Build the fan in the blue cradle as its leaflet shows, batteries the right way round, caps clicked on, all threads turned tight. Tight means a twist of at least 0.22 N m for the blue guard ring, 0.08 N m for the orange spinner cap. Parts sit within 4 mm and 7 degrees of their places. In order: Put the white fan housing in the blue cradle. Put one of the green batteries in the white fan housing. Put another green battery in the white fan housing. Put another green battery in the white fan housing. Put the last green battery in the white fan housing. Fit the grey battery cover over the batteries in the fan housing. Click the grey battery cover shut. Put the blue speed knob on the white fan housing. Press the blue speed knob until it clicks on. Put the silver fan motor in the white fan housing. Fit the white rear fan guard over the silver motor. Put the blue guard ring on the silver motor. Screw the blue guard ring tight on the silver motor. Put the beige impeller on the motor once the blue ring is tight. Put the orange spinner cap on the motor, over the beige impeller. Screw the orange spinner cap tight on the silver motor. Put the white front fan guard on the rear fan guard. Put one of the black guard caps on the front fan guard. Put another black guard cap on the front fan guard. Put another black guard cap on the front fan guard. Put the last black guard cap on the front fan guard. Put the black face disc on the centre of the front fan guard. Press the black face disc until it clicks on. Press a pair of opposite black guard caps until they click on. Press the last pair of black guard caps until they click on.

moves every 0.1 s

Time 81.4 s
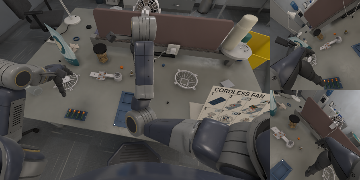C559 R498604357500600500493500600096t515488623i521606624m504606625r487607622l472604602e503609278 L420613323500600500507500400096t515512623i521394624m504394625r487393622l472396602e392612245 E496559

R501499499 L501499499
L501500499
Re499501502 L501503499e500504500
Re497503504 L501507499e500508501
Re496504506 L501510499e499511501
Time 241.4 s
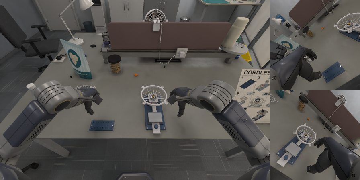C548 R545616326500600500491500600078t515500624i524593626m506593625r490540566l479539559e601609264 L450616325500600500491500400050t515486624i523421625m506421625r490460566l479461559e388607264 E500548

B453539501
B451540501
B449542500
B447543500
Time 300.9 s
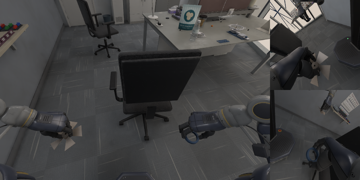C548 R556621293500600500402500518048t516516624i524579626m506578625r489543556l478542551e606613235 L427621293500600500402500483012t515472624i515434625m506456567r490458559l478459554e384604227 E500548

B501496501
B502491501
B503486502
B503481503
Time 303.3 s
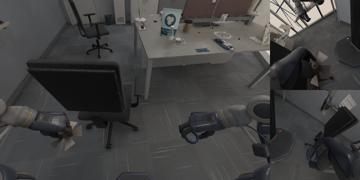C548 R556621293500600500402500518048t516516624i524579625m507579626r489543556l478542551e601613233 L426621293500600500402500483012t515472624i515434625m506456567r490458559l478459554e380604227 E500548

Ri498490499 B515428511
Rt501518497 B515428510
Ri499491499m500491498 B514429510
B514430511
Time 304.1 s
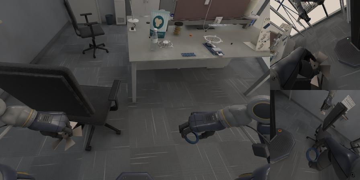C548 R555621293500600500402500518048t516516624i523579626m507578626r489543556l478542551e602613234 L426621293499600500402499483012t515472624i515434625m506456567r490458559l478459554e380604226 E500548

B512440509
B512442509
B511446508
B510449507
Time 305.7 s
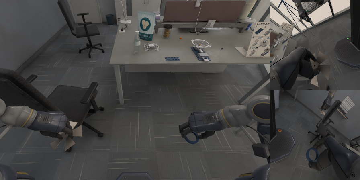C548 R555621293500600500402500518048t516516624i523579626m507578626r489543556l478542551e605613235 L426621293500600500402500483012t515472624i515434625m506456567r490458559l478459554e384604227 E500548

B506495500
B512491500
B517486500
B521481500
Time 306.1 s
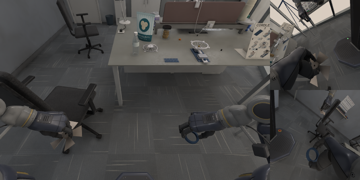C548 R556621293500600500402500518048t515516624i523579626m507579626r489543556l478542551e605613234 L427621293500600500402500483012t514472624i515434625m506456567r490458559l478459554e384604226 E500548

B526477500
B531474500
B534471500
B538468500
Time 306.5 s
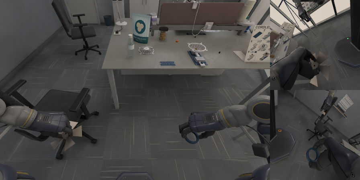C548 R556621293500600500402500518048t515516624i523579626m507579626r489543556l478542551e604613233 L427621293500600500402500483012t514472624i515434625m506456567r490458559l478459554e383604225 E500548

B542464500
Lt501496499 B545461500
B547459500
B550458500
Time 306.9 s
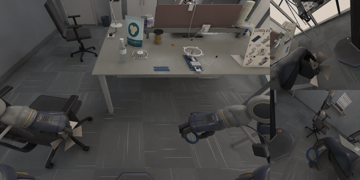C548 R556621293500600500402500518048t515516624i523579626m507579626r489543556l478542551e603613232 L427621293500600500402500483012t515472624i515434625m506456567r490458559l478459554e382604224 E500548

B552456500
B553454500
B554453500
B555453500
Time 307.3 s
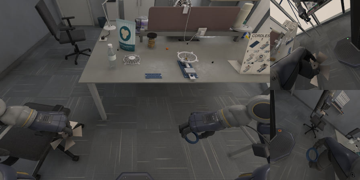C548 R556621293500600500402500518048t515516624i523579626m507579626r489543556l478542551e606613235 L427621293500600500402500483012t515472624i515434625m506456567r490458559l478459554e384604227 E500548

B555453500
B555453500
B554454500
B552455500
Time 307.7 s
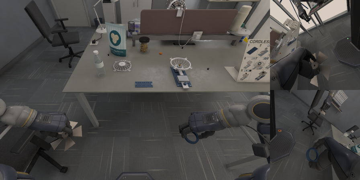C548 R556621293500600500402500518048t515516624i523579626m507579626r489543556l478542551e603613232 L426621293500600500402500483012t515472624i515434625m506456567r490458559l478459554e382604224 E500548

B550457499
B548459499
B546461500
B543463501
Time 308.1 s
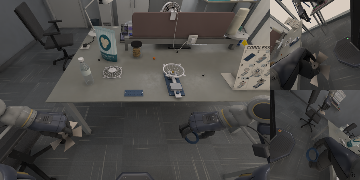C548 R556621293500600500402500518048t515516624i523579626m507579626r489543556l478542551e603613232 L426621293500600500402500483012t515472624i515434625m506456567r490458559l478459554e382604224 E500548

Rt502519497 B540466500
B536469500
B532473500
B527477500
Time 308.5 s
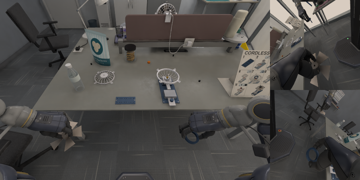C548 R555621293500600500402500517048t515516624i523579626m507578626r489543556l478542551e604613232 L426621293499600500402499483012t515472624i515434625m506456567r490458559l478459554e382604224 E500548

B523480500
B518484500
B514488500
B509493500
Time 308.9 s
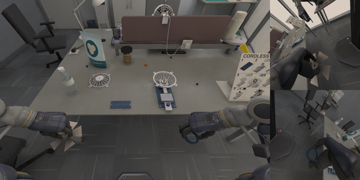C548 R555621293500600500402500517048t515516624i523579626m507578626r489543556l478542551e605613233 L426621293499600500402499483012t515472624i515434625m506456567r490458559l478459554e383604226 E500548

hold
hold
hold
hold
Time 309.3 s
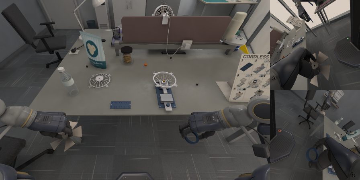C548 R556621293500600500402500518048t515516624i523579626m507578626r489543556l478542551e606613235 L427621293500600500402500483012t515472624i515434625m506456567r490458559l478459554e385604227 E500548

Rm500490498
hold
hold
hold
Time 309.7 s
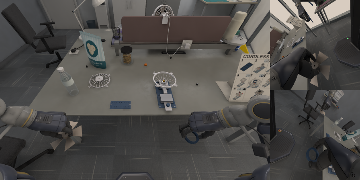C548 R556621293500600500402500518048t516516624i523579626m507578626r489543556l478542551e605613235 L427621293500600500402500483012t515472624i515434625m506456567r490458559l478459554e384604227 E500548

R491497513500487500500e518480526
R482495529500474500500e525468557
R479495536500469500500e514471571
R478494535500469501500e501474570
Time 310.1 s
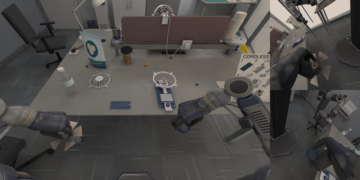C548 R548619305500600499402500480048t516516624i523579626m507578626r489543556l478542551e612603255 L426621293500600500402500483012t515472624i515434625m506456567r490458559l478459554e384604226 E500548

R477495533500469501500e496467566
R478497532501470500500e489465562
R478500533501470500500e481466559
R478504534501469501500e473469555
